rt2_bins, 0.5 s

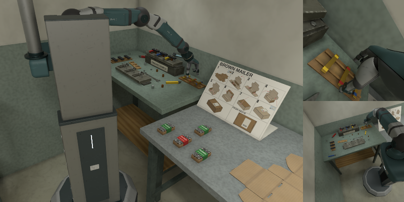R 156 -750 906, -10 -4 -99, 25 -97 2, 57, tips 15 -2 124, 15 96 125, 6 44 75. Base. Camera -1097 106 1536, 79 -35 -50, -38 -92 4

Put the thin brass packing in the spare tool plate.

0 126 128 122 129 129 128 107 128 129 128 128 127 128 128 128 128 128 128 128
